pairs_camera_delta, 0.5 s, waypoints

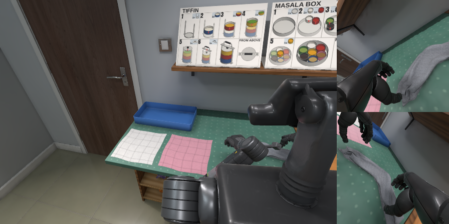R 571 184 835, 1 70 72, -44 -64 63, 60, tips 15 9 124, 21 84 125, 4 85 126, -12 85 122, -28 87 109. L 327 189 848, 6 69 72, 5 72 -69, 60, tips 15 -9 124, 21 -84 126, 4 -84 125, -12 -85 122, -28 -87 109. Base. Camera 1509, -7 -83 -55

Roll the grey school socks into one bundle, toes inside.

R: position x=-87 y=-1 z=+4 rotation rx=-4.3 ry=-26.2 rz=-22.7 grip=+1 thumb thumb_x=+0 thumb_y=+0 thumb_z=+0 index index_x=+0 index_y=-1 index_z=+0 middle middle_x=+0 middle_y=+0 middle_z=+0 ring ring_x=+0 ring_y=+0 ring_z=+0 little little_x=+0 little_y=+0 little_z=+0 | L: position x=-26 y=-21 z=+14 rotation rx=-2.0 ry=+1.5 rz=+0.8 grip=-1 thumb thumb_x=+0 thumb_y=+0 thumb_z=+0 index index_x=+0 index_y=+0 index_z=+0 middle middle_x=+0 middle_y=+0 middle_z=+0 ring ring_x=+0 ring_y=+0 ring_z=+0 little little_x=+0 little_y=+0 little_z=+0 | base forward=+0 left=+0 turn_left=+0.0
